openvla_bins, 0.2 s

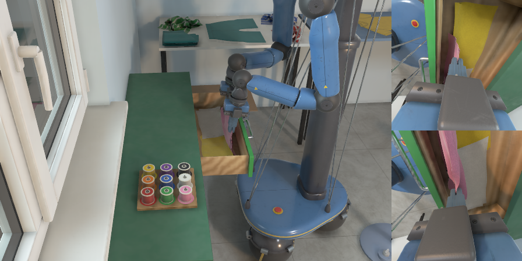R 142 -101 1861, -14 83 54, -99 -8 -13, 2. L 146 -8 1702, -14 83 54, -99 -8 -13, 2. Base. Camera 1682, 0 -83 -55

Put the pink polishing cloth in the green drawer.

118 135 133 128 131 124 2 119 136 133 130 130 124 0 128 128 128
